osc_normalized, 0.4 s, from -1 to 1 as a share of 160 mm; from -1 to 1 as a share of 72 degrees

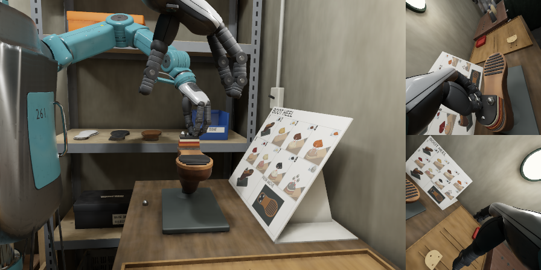R 387 -310 318, 0 0 -100, 100 0 0, 96, tips 15 -12 123, 21 106 124, 4 106 125. L 486 97 201, 0 0 -100, -55 84 0, 7, tips 15 -32 124, 25 -54 126, 7 -54 125. Base. Camera 307 -702 314, 24 96 -15, 97 -24 2

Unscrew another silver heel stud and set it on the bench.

[0.000, 0.000, 0.000, 0.000, 0.000, 0.000, -1.00, 0.000, 0.000, 0.000, 0.000, 0.000, 0.000, 0.000, 0.000, 0.000, 0.000, 0.007, -0.001, 0.000, 0.003, 0.251, 1.00, 0.000, 0.000, 0.000, 0.000, 0.000, 0.000, 0.000, 0.000, 0.000, 0.000, 0.000, 0.000]
